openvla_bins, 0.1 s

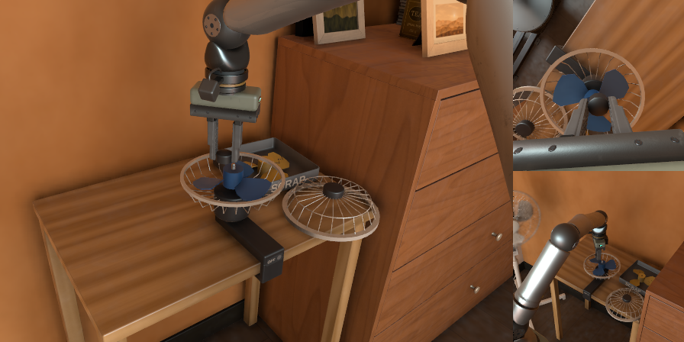R -57 -32 770, -6 87 49, -99 -13 10, 28. Camera 521, 6 -87 -49

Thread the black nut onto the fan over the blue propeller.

132 128 133 129 117 122 1
